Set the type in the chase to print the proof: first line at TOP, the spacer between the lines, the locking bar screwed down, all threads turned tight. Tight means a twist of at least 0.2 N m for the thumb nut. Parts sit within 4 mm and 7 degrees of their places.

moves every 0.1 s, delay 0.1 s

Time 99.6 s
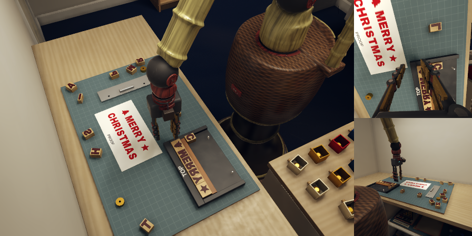C553 R486697383500600500595500532044e539550428

R439499491500512501500
R438500491499512501500
R438502491499512501500
R439503492500512502500
R445504493500511502500
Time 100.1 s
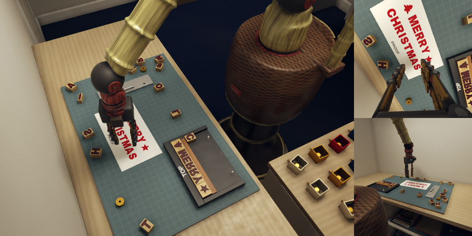C553 R453698377501600500600499510044e522564424

R453505493499509501500
R467508495499506501500
R480510498499504502500
R492506500500502502500
hold
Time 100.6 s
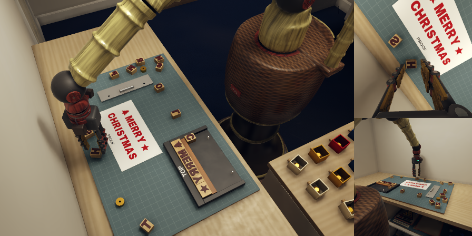C553 R431702373500600500600500495044e510581422

hold
hold
hold
hold
R500502500
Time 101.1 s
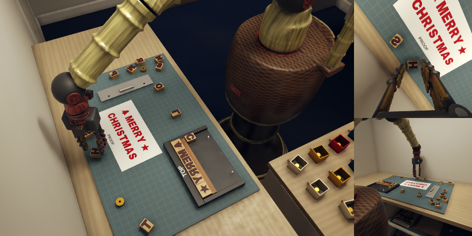C553 R430703373499600500600501495044e509581422

R500506500
R501509501
R501509501
R501507501
R501504501
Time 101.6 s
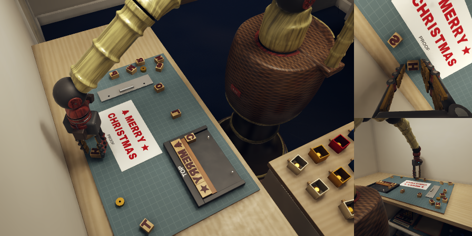C553 R430706373499600500600501495044e509584421

hold
hold
R500498501500500500486
hold
hold
R501498502
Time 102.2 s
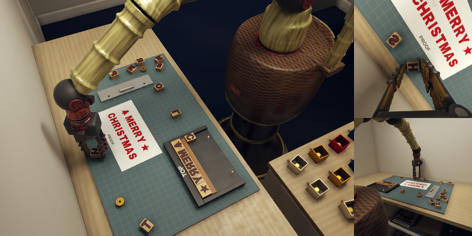C553 R430708373499600500600501495044e508585421

hold
hold
hold
R500498501500500500495
hold
R501498501
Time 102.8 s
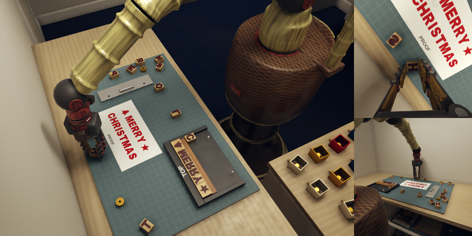C553 R430708373499600500600501495033e508585421

hold
hold
hold
R500492501
R500485501
R501479501
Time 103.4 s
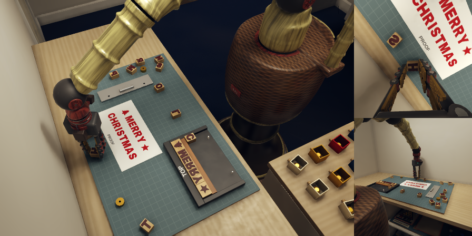C553 R430706373499600500600501495033e508585421

R503478502
R508480502500499500500
R515483503500497500500
R530487504500494500500
R544489505500492499500
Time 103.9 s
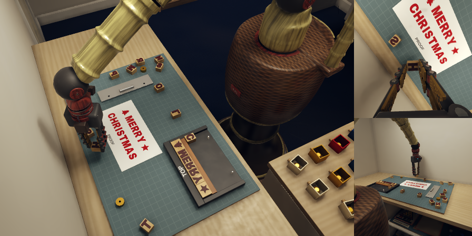C553 R434697374499600500600501498033e512576422

R556490505500490499500
R563492506500489499500
R566495507500488499500
R566496507500488499500
R565498506500488499500
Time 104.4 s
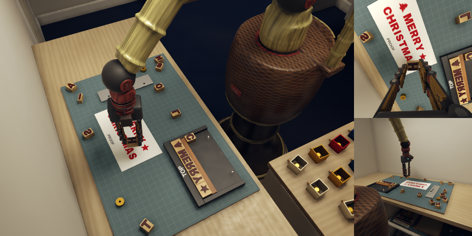C553 R465694376499600499599502517033e528558425

R566499506500488499500
R566500507500488499500
R565501507500489499500
R559504506500490499500
R551506505500491499500
